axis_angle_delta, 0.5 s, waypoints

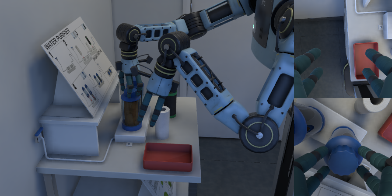R 549 -70 977, 0 0 -100, -49 87 0, 46, tips 19 -31 131, 19 31 131, -19 31 131, -19 -31 131. L 449 205 1038, 31 -2 -95, -8 -100 0, 70, tips 19 43 131, 19 -43 131, -19 -43 131, -19 43 131. Base. Camera 368 1013 1496, 10 -89 -45, -99 -10 -1

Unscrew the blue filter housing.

right position: 0.0 0.1 0.0; rotation: -0.02 0.07 1.00 1.2; gripper: 1.6; thumb: 0.0 0.8 -0.1; index: 0.0 -0.8 0.0; middle: 0.0 -0.8 0.0; ring: 0.0 0.8 0.0
left position: 0.0 0.0 0.0; gripper: 7.0; thumb: 0.0 0.0 0.0; index: 0.0 0.0 0.0; middle: 0.0 0.0 0.0; ring: 0.0 0.0 0.0
